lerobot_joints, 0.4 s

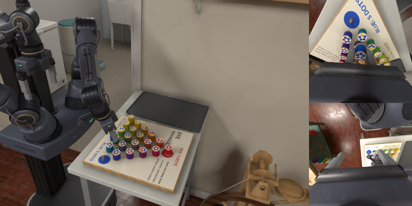R joints -40 -21 -5 101 -20 111 29, 220 -241 371, 0 0 -100, 0 100 0, 110. L joints -57 51 -9 87 -26 62 109, 404 -102 108, 21 21 -95, -71 71 0, 32. Torso joints 521. Base. Camera 813 -786 791, -27 79 -55, 94 35 4
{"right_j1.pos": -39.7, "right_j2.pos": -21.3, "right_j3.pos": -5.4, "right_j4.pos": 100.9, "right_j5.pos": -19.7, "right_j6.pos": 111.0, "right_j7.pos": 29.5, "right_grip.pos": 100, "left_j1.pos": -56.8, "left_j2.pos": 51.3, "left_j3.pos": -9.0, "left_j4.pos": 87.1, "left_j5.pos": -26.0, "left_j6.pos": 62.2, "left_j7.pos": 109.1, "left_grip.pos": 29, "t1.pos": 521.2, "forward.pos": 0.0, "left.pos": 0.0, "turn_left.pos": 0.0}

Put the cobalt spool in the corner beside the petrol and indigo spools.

{"right_j1.pos": -39.7, "right_j2.pos": -21.3, "right_j3.pos": -5.4, "right_j4.pos": 100.8, "right_j5.pos": -19.7, "right_j6.pos": 111.1, "right_j7.pos": 29.4, "right_grip.pos": 100, "left_j1.pos": -60.4, "left_j2.pos": 58.7, "left_j3.pos": -6.8, "left_j4.pos": 77.8, "left_j5.pos": -24.6, "left_j6.pos": 65.6, "left_j7.pos": 111.5, "left_grip.pos": 22, "t1.pos": 520.8, "forward.pos": 0.0, "left.pos": 0.0, "turn_left.pos": 0.0}
